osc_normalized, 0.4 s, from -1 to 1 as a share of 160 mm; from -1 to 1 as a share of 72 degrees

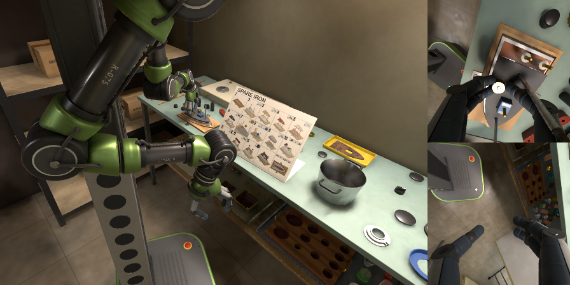R 161 -217 152, 31 1 -95, 95 4 31, 49, tips 0 -34 146, 12 32 147, -12 32 147. L 285 552 54, -2 -2 -100, 75 66 -2, 17, tips 0 20 144, 12 -13 146, -12 -15 146. Base. Camera -28 -694 775, 28 76 -59, 95 -31 4

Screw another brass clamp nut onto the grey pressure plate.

[0.000, 0.000, 0.000, 0.000, 0.000, 0.000, 0.21, 0.000, 0.000, 0.000, 0.000, 0.000, 0.000, 0.000, 0.000, 0.000, -0.001, 0.001, 0.004, -0.001, 0.000, 0.021, 0.84, 0.000, -0.053, -0.013, 0.000, 0.027, -0.011, 0.000, 0.035, -0.012, 0.000, 0.000, 0.000]
